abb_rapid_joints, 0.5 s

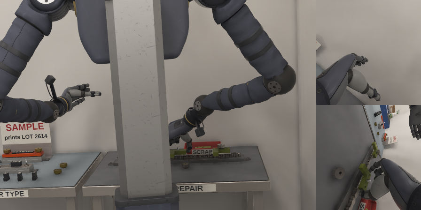R joints 1 38 -45 100 34 -27 -54, 411 -130 45, 52 -7 -85, 14 99 0, 40, tips 15 8 124, 14 82 125, 6 45 63, -10 43 56, -22 42 51. L joints -16 37 -20 106 16 20 98, 457 159 278, 39 -92 6, -91 -40 -11, 96, tips 15 12 123, 21 -106 124, 4 -106 125, -13 -107 122, -28 -104 102. Torso joints 931. Camera -1419 22 527, 98 -5 -17, -6 -100 -6
T_ROB_R: MoveAbsJ [1.0,37.8,-45.1,100.1,34.3,-27.1,-54.2], vmax, fine, tool0;
T_ROB_R: g_MoveTo 40.0;
T_ROB_R: Set_thumb [15.0,8.5,124.3];
T_ROB_R: Set_index [14.4,82.0,125.3];
T_ROB_R: Set_middle [6.0,44.9,63.0];
T_ROB_R: Set_ring [-9.9,42.6,55.8];
T_ROB_R: Set_little [-21.7,41.6,51.1];
T_ROB_L: MoveAbsJ [-15.9,36.7,-19.8,105.8,15.7,20.0,98.1], vmax, fine, tool0;
T_ROB_L: g_MoveTo 96.0;
T_ROB_L: Set_thumb [15.0,12.0,123.1];
T_ROB_L: Set_index [21.1,-105.6,124.2];
T_ROB_L: Set_middle [4.0,-106.2,125.3];
T_ROB_L: Set_ring [-12.6,-106.9,121.5];
T_ROB_L: Set_little [-28.1,-104.4,102.2];
Set_torso [930.7];

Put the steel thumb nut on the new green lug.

T_ROB_R: MoveAbsJ [5.9,44.1,-48.7,106.4,44.0,-32.3,-56.2], vmax, fine, tool0;
T_ROB_R: g_MoveTo 38.5;
T_ROB_R: Set_thumb [15.0,10.6,124.3];
T_ROB_R: Set_index [15.4,80.4,125.3];
T_ROB_R: Set_middle [6.0,43.9,74.1];
T_ROB_R: Set_ring [-9.9,40.3,65.8];
T_ROB_R: Set_little [-20.7,39.3,59.5];
T_ROB_L: MoveAbsJ [-15.8,36.7,-19.9,105.7,15.7,19.9,98.1], vmax, fine, tool0;
